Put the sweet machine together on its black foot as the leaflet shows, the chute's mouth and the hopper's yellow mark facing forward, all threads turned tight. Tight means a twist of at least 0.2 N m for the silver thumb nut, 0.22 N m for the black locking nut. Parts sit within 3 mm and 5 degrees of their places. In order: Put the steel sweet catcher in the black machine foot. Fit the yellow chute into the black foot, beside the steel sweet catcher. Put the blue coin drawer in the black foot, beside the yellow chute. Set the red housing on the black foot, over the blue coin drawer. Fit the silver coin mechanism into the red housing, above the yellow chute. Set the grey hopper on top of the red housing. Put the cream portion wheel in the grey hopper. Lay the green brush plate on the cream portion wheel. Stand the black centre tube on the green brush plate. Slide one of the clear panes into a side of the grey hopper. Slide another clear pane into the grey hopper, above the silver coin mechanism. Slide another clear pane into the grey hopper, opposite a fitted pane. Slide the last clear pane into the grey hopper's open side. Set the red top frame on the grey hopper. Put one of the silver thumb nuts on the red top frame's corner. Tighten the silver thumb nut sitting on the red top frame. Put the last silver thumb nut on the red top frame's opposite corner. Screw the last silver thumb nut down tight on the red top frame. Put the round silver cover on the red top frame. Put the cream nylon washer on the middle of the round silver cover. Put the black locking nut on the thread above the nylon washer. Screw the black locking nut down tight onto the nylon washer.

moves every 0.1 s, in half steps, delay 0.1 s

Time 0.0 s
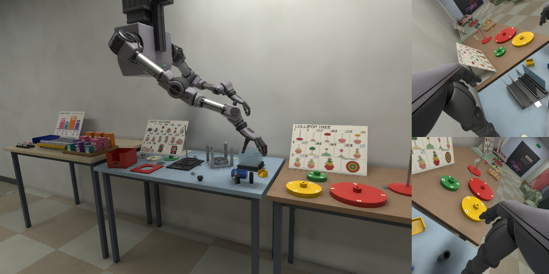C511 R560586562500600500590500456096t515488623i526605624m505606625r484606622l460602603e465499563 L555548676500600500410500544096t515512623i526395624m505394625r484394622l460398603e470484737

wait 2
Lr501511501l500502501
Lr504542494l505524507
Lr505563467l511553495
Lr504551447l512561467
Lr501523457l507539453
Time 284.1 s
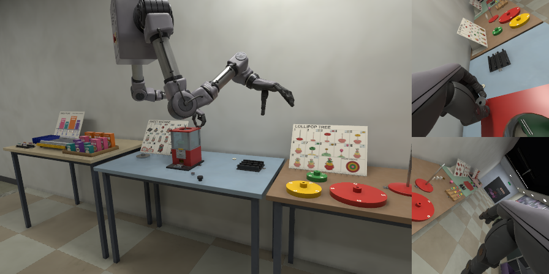C511 R571523498520592467590470469096t515488623i526605624m505606625r484606622l460602603e478516474 L484565674499600501409499541015t516469624i522439624m505438624r488457556l472460551e401501638

L502500502498616500500t500477492i499510497m500509496
L504500503498614502500t501475491i499511497m500510496
L504500503498612502500t501475490i499512496m500511495
L504500501498614502500
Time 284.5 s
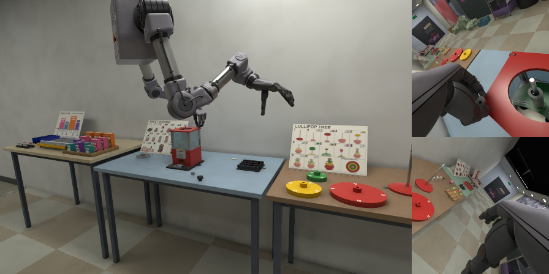C511 R571523498520592467590469469096t515488623i526605624m505606625r484606622l460602603e478516474 L483565675500600501469499595015t516468624i522439625m505437624r488457556l472460551e428498641

L504500499498606502500t500477491
L506498497498568502500
hold
Lt500478492i499511496m500511496
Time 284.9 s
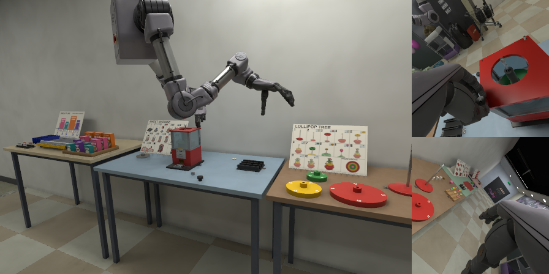C511 R571523498520592467590469469096t515488623i526605624m505606625r484606622l460602603e478516474 L483565675501600499519500598015t516468623i522439625m505437624r488457556l472460551e446493639

L504498497500500502500
Lt500480493m500511496
Lt500484495i499508498m500508497
L504500499500498500500t500494498i500502499m500503499
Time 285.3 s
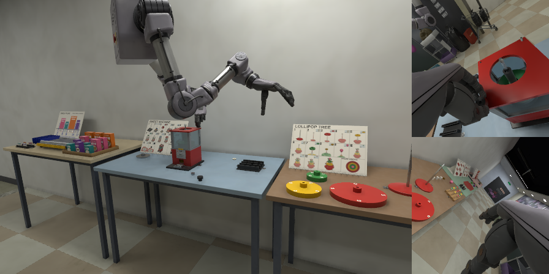C511 R571523498520592467590470469096t515488623i526605624m505606625r484606622l460602603e478516474 L483564675500600500520500598015t515469624i522439625m505437625r488457556l472460551e446493639

L504500499500492500500t501500500i500499500m500499500
L502500498500478500500
L502500498500460500500t500501500i500499500m500499500
L502500500500430498500i500499500m500499500
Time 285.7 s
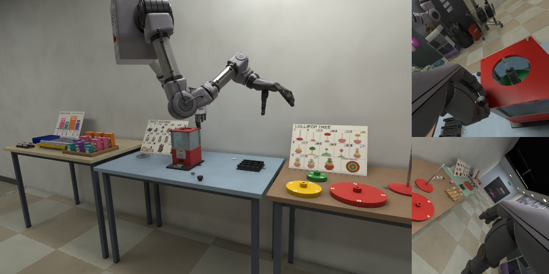C511 R571523498520592467590470469096t515488623i526605624m505606625r484606622l460602603e479516474 L484564674499600500498500600020t515471624i522436625m505435625r488457556l472460551e442494639

L502502500500404498500t500502500i500497500m500497500
L500500500500390498500t500506500i501495500m500494500r500501503l500501502
L500498498500388498500i501494500m500496500r500502506l501502505
L500500498498388498500i500496500r500503507l501502506
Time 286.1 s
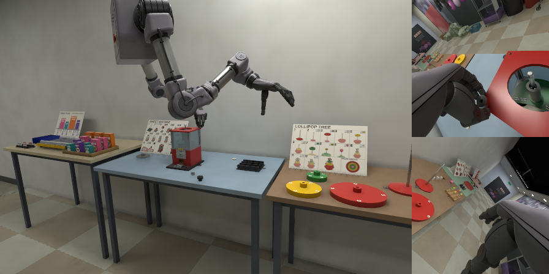C511 R571523498520592467590470469096t515488623i526605624m505606625r484606622l460602603e479516473 L484564674498600501428498569030t515476624i523430625m505430625r488459560l473462554e415500641

L500500498499388496500r500502506l500501505
L502500498501386496500r500501504l500500503
L502500498501386496500r500500503l500500502
L502500498501386496500
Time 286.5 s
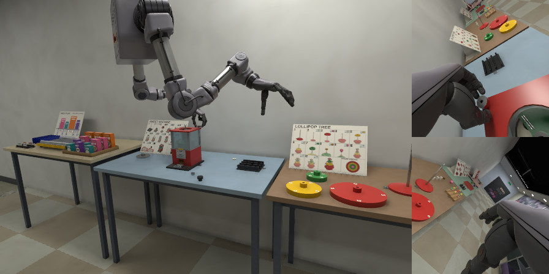C511 R571523498520592467590470469096t515488623i526605624m505606625r484606622l460602603e479516474 L484565674499600499400499504031t515476624i523430625m505430625r489460565l473462558e395503633

L502500500502388498500
L502500500502386498500l500500501
L504500501504388501500
L502500502504386501500
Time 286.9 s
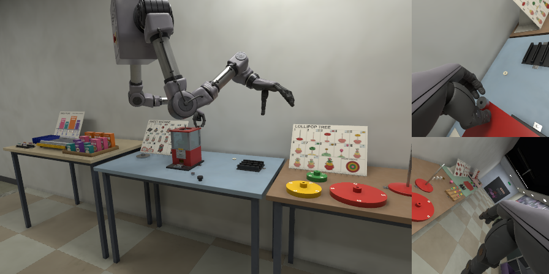C511 R571523498520592467590470469096t515488623i526605624m505606625r484606622l460602603e478516474 L484565674500600498429499430031t515477624i523430625m505430625r489460566l473462560e397513615

L502500502504386501500
L500500502502386502500
L502500502502388502500
L502498502502386502500
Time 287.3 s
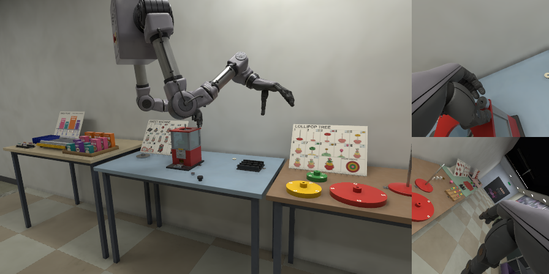C511 R571523498520592467590469469096t515488623i526605624m505606625r484606622l460602603e478516474 L484565675501600499505499400031t515477624i523430625m505430625r489460566l473462560e417517605

L500500500501388504500
L500498500501386504500
L500498500499386504500
L500498500500386502500
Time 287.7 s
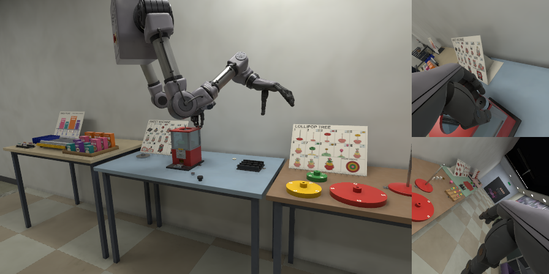C511 R571523498520592467590469469096t515488623i526605624m505606625r484606622l460602603e478516474 L484565675501600500582499443031t515477624i523430625m505430625r489460566l473462560e438512609

L498498502499394504500
L498496500499432504500
hold
L498500498
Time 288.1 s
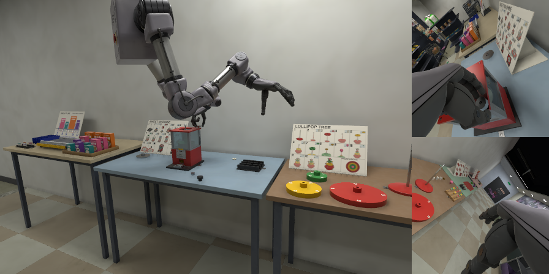C511 R571523498520592467590469469096t515488623i526605624m505606625r484606622l460602603e478516474 L484564675500600500598500480031t515477624i523430625m505430625r489460566l473462560e449505616

hold
hold
hold
L500500500500502500500t500498500i500503500m500503500
L500500500500506500500t500494500i499506500m500505500
